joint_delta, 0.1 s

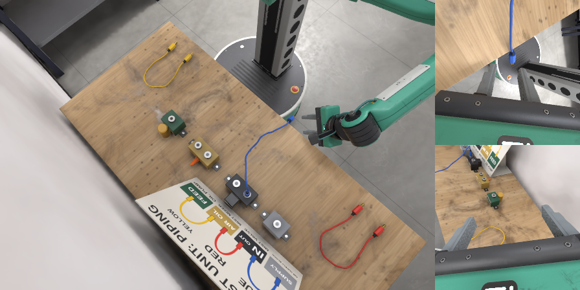R joints 54 39 -25 138 -110 82 -3, 479 -97 1181, 53 70 -48, 84 -37 39, 110. L joints 86 108 -101 117 -60 72 148, 328 479 922, 2 -57 -82, -52 -71 48, 36. Torso joints 620. Base. Camera 734 588 1797, -18 -28 -94, -72 69 -7

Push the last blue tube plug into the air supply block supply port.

R496501500501498498499500 L515507496520506516592500 T502 B500500500
